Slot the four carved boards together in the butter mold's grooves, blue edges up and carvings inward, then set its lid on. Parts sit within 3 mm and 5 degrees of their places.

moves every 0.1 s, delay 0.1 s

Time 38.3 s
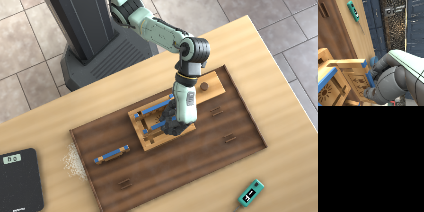C575 R506787315439575473541499409007t519541649i532567651m508568650r486552567e473782413

R501516500499501499500
R500519500
R500519500
R500519500
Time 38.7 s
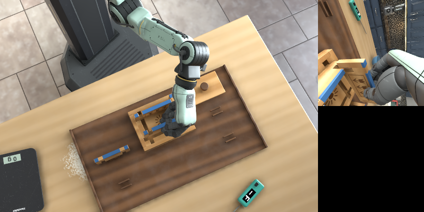C575 R506795315440575473539498408007t519541649i532567651m508568650r486552567e471783415

R500518500
R500516501
R501514501
R501514501
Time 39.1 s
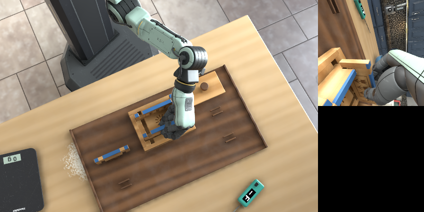C575 R506801314440575472539497408007t517541649i531566651m508567650r486552567e470784416

R501513501t505514496
R500511501
R499509501
hold
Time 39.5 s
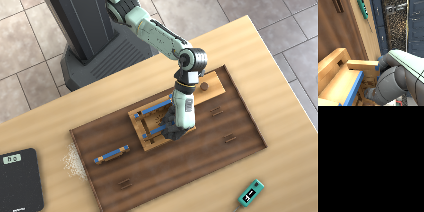C575 R506805315440575472539497408007t517541649i531566651m508567650r486552567e469784417

hold
R500505500
hold
hold
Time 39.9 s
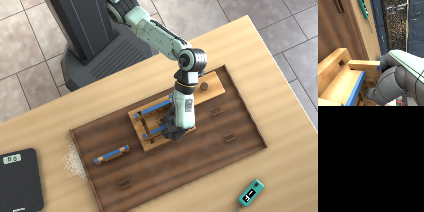C575 R507805314440575472539497408007t517541649i531566651m508567650r486552567e469784417

R499502501t506514496i498492497
R499500501
R499497500
R500494500
R500492500
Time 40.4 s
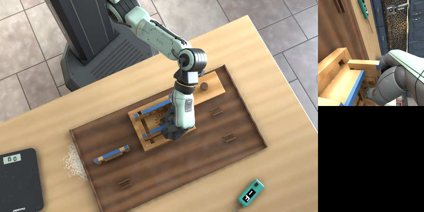C575 R506805315440575472540498408007t519541649i531566651m508567650r486552567e469784417

R500493500
R500496500
hold
hold
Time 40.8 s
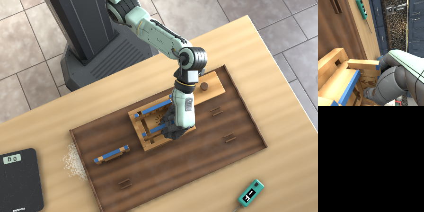C575 R506802315440575472540498408007t519541649i531566651m508567650r486552567e469784416

R501500500500500501500
R501500500499500502500
R502500501499499504500
R502500501499499505500
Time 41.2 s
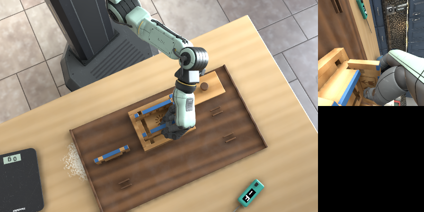C575 R507802315438573471540498408007t519541649i531566651m508567650r486552567e470784416

R502499500499499504500
R501499500499499503500
hold
R500500500
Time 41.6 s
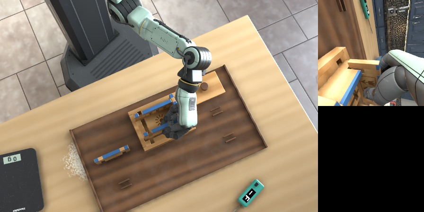C575 R507802315435569470541499409007t519541649i531567651m508567650r486552567e471784417

R500500500
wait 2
R500500500500500501500
R500501500
R500503500
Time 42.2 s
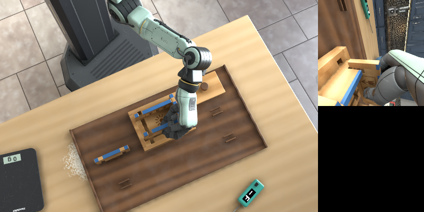C575 R507802315434569470541499409007t519541649i531567651m508567650r486552567e471783417

R500504500t504514496m500496498
R500504501
R500504501
R500505500
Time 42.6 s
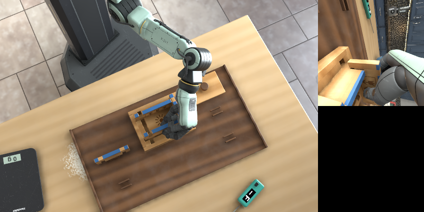C575 R507804315434569470541499409007t519541649i531566651m508567650r486552567e471784417

R500505500
R500505500
R500505500
R500505500
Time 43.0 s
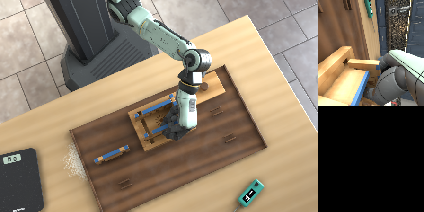C575 R507807315434569470541500409007t519541649i531566651m508567650r486552567e470784417

R500505500
R500505500
R500505500
R499505500501499499500
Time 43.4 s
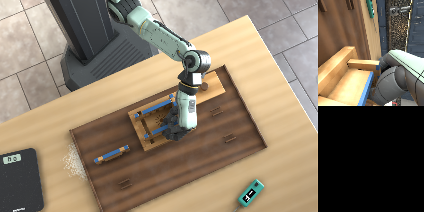C575 R507809315434569470541499409007t519541649i531566651m508567650r486552567e470784418

R499504500501499498500
R499504500501500498500
R500504500501500498500
hold
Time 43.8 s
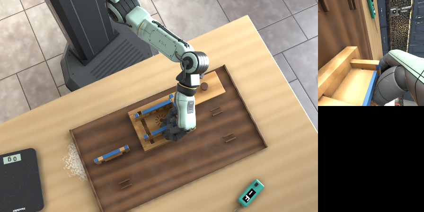C575 R507811314436571470542500409007t519540649i531566651m508567650r486552567e469784418

hold
Rt502507498i499496498m500498499
R500501500t500499500i500499500m500499500
R500500500i500501500m500501500
R500499501
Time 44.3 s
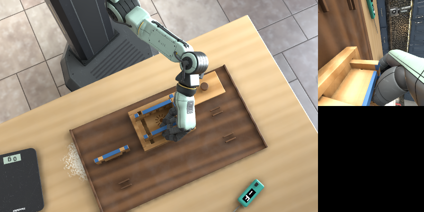C575 R507811315437571470542500409010t519538649i531566651m508567650r486552567e469784418

R500495500t500500499i500502500m500502500
R500488500t500499500i500501500m500502500
R500477500t500496500i500505500m500505500r500500501
R498468498501501500500t500493500i500510499m500508500r500498505
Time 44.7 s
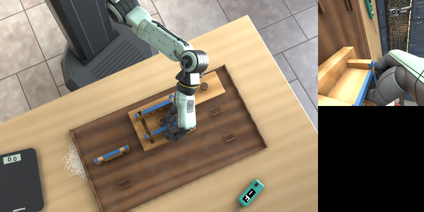C575 R507805315437571470542500409014t519537649i531569651m508571650r486552568e470784417

R488466488506502502500t500492499i500512499m500510500r500497508
R476469475513504503500t501492500i500511500m500510500r500497508
R463483467521507501500t501496500r500499506
R455498465526508497500t500499500r500500504
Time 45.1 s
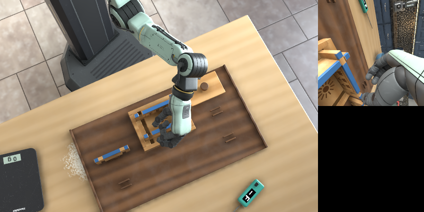C575 R497793306434574488536518409036t520528649i531583650m508583650r486548577e474777402

R457503472526508490500
R463502481524509483500
R468501488519509477500
R471501491515509474500
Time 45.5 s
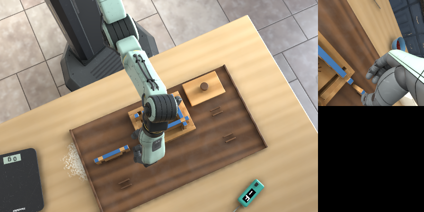C575 R481795298453585525533543416036t519528649i531584650m508584650r486549579e466766381

R473500492511508472500
R473498492507508470500
R472497493502508469500
R471495494497507469500
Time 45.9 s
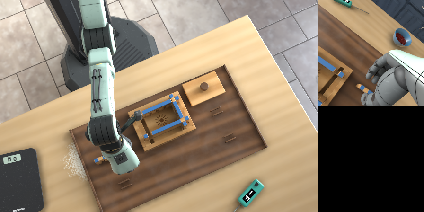C575 R470795295497592539542536417036t519528649i531584650m508584650r486549579e449765376

R470495495491507470500
R470496496487507473500
R477506498488506480500
R485515499492505487500
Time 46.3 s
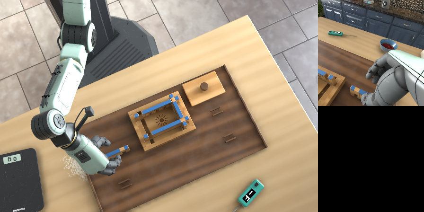C575 R459794293535591523543506410037t519528649i531584650m508584650r486549579e434772385

R494516500496503493500
R500511500
R501506500
hold
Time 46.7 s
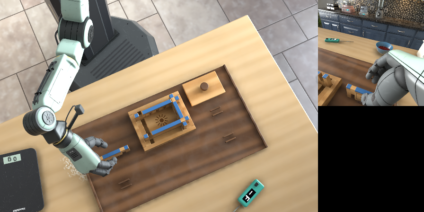C575 R458799292542589519541500409037t519528649i531584650m508584650r486549579e433774388

hold
hold
R501503500t500502500i500497500m500499500
R501507500t500505500i500494500m500495500
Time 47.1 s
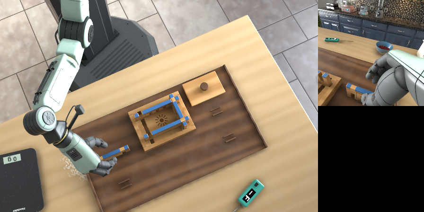C575 R458799292542589519540500409036t519529649i531583650m508584650r486549579e433774389

R501513500t500505500i500494500
R501516500499500501500t500505500i500493500m500495500
R500517500t500504500i500493500m500495500
R500516500t500504500i500493499m500495500
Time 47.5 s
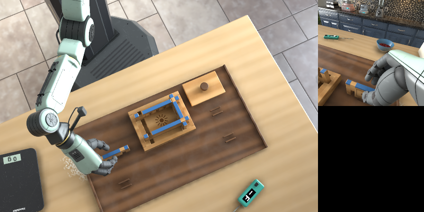C575 R458806292541589518541500409022t519535649i531574650m508577650r486549579e433775390

R500513501t500504500i500493499m500495500
R500508500t500504500i500494500m500495500
R500504500t500504500m500495500
Rt500502500i499499500m500495500
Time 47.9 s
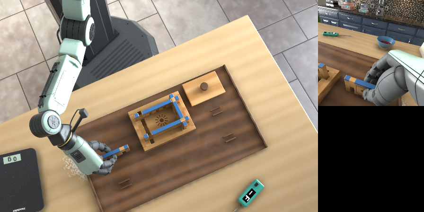C575 R458810292541589518541500409011t520539649i531568650m508570650r486549579e433776391

Rt500499500i499500500m500495500
Rm500495500
Rt500505499i500497499m500499499
Rt501511497i499495498m499499498r500500498
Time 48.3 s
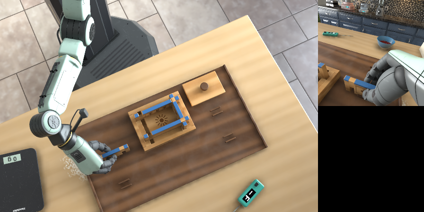C575 R458810292541590518541500409010t520538649i531567650m509567650r486549579e433776391

Rt501515496i499494498m499497498r500500496
Ri499494498m499495498
R500499500t501511497r500500497
R500496500r500500497
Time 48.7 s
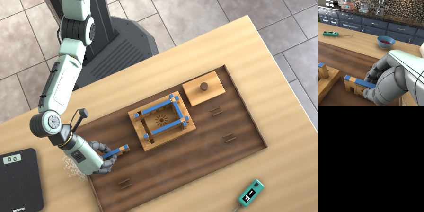C575 R458810292541590518541500409007t519541648i531567650m508568650r486549575e433776391

R500491500i499493498r500501497
R501482500501501500500r500501497
R504474499502503501500r500501497
R513471496505509505500
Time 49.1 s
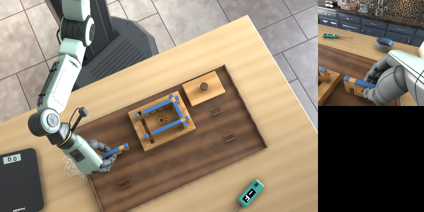C575 R459803292541590518538501408007t519541648i531566650m508568650r486550571e434775390

R522472493508517509500m500495497r500501497
R528476493508523511500
R530480496506526510500
R529483502503528508500
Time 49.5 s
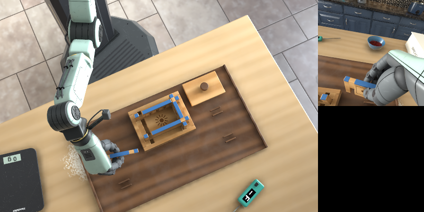C575 R470792289534593516506515401007t519541648i531566650m508568649r486551568e443774387

R526484507500530506500
R524485511498530504500
R522486514495529503500t502511497r500501499
R520488518493529501500
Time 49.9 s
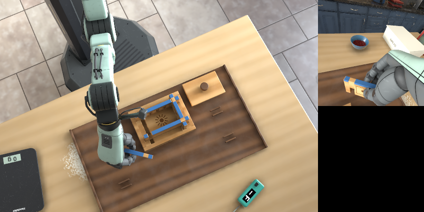C575 R480785293531595498460511409007t519541648i531566650m508568649r486551568e455777393

R518489524492529500500
R515491533492529499500
R512493541493529499500
R508496545493527499500
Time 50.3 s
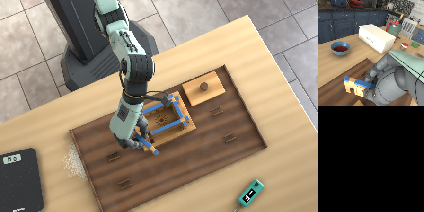C575 R487781306526593473424502435007t520541648i531566650m508568649r486552567e462782405

R505501544494524498500
R502509533496518498500
R500515519498510499500
R499515508500504500500
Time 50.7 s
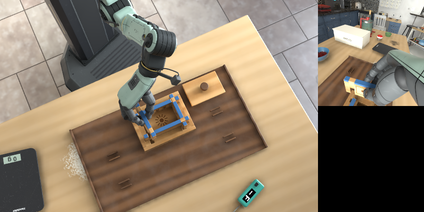C575 R487783320519589458409500458007t520541648i531566650m508568649r486552567e463785416

R500510502
R500505500i498493497m500495498
hold
hold
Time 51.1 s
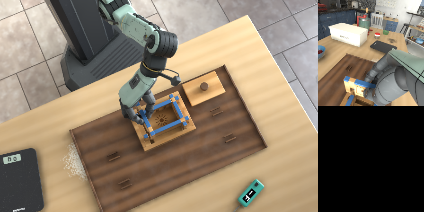C575 R487786320519589459409500459007t519541648i531566650m508568650r486552567e462786418

hold
R500501500500501499500
R499503500500503499500
R499509500500503499500
R499514500500502498500
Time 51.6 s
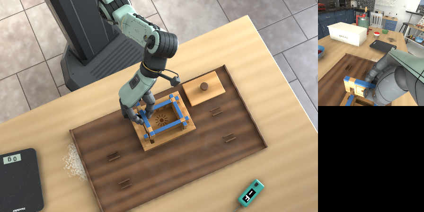C575 R487787320519589458408501461007t519541648i531566650m508568650r486552567e462786418

R499516500500501499500
R499515500
R500512501
R500508500
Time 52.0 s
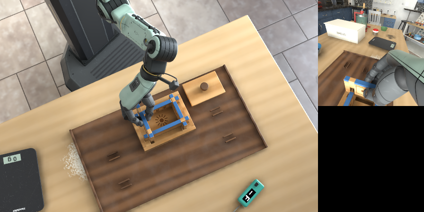C575 R487794320519589458407502462007t519541648i531566650m508568650r486552567e460787420

R500504500
hold
hold
R500503500
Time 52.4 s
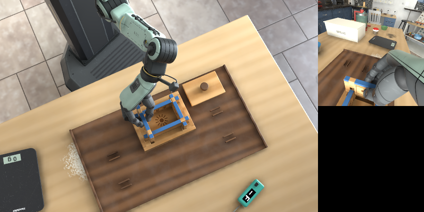C575 R487796320519589458407502462007t519541648i531566650m508568650r486552567e460787421

R500507500
R500510500
R499512500500500499500
R499513501
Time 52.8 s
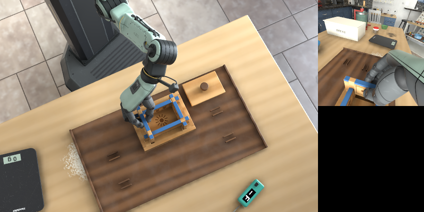C575 R487800320519589458407503462007t519541648i531566650m508568650r486552567e458788422

R500512501
R501509500
R500508500
R500506500
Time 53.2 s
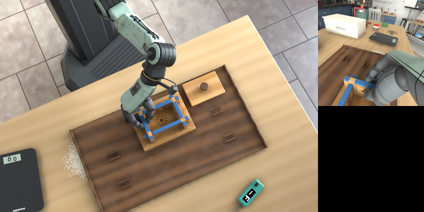C575 R487805320520589458407503462007t519540648i531566650m508568650r486552567e457788424

R500504500
R500502500
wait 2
R500501500t501506499i499496499m500498499
Rt499500500i500499500m500499500
R500498500t500499500i500501500m500501500
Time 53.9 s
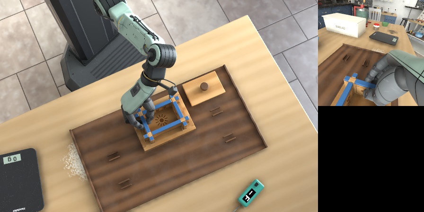C575 R487806320520589458407503462009t519540649i531567650m509568650r486552567e457788424

R500492500
R501480500499500500500t500500499i500501500m500501500
R505471502497500499500t500499500i500502500m500502500
R518469510488499494500t500495500i500505500m500505500r500500501
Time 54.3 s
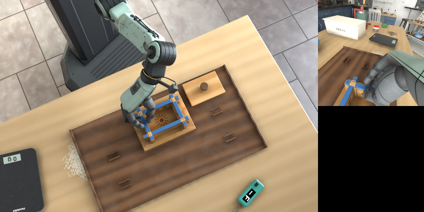C575 R488798320520588456407503462011t519538648i531568650m509570650r486552567e459788423

R533472518480497489500t500492500i500511500m500509500r500498505
R543480527478495487500t500490500i500513500m500511500r501497508
R549488532481493489500t500490500i500513500m500512500r500497508
R552497534487492493500t500490500i500511500m500511500r500499506
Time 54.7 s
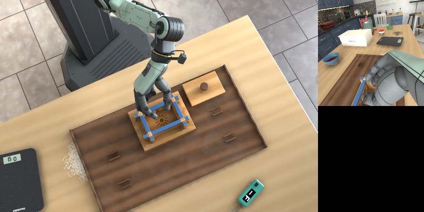C575 R506787330537567435411506455036t519528649i531582650m509582650r487548575e454790434

R553505535493491497500t500492500i500508500m500508500r500500504
R552510537499490501500t500496500
R550513538503490504500t500499500
R544516535506491507500t500501500r500500501
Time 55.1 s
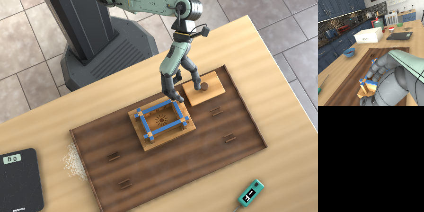C575 R529791346545564438417503444050t519521649i531590650m509590650r487548579e457790437

R538520530508493509500
R525523520507495507500
R513523510505497504500
R504517504
